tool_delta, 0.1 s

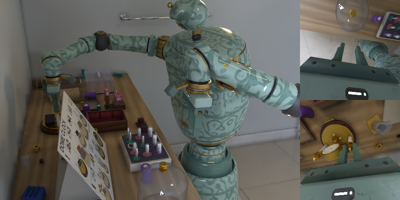R -408 624 1271, 0 100 0, 19 0 -98, 17. L 134 458 804, -1 100 0, -19 0 98, 34. Base. Camera 1493, 1 42 91, 100 -1 0

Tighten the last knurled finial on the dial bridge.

R500500501500500546483 L500500500 B500500500
